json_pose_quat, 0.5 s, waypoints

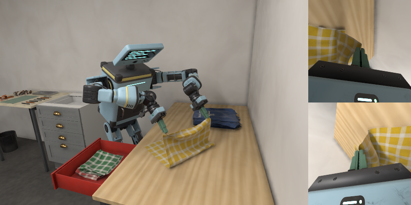R 618 -169 1002, 66 -7 -75, -74 9 -67, 2. L 668 147 1007, 68 -7 -73, 73 -8 68, 2. Base. Camera 1297 -821 1448, -73 63 -29, 66 75 -5
{"right": {"position": [0.618, -0.169, 1.002], "rotation": [0.240, -0.621, 0.698, -0.264], "gripper": 0.002}, "left": {"position": [0.668, 0.147, 1.007], "rotation": [0.272, 0.694, 0.620, 0.244], "gripper": 0.002}, "base": [0.000, 0.000, 0.000]}

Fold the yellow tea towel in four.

{"right": {"position": [0.617, -0.169, 1.013], "rotation": [0.237, -0.622, 0.697, -0.265], "gripper": 0.000}, "left": {"position": [0.666, 0.147, 1.009], "rotation": [0.271, 0.694, 0.621, 0.243], "gripper": 0.000}}
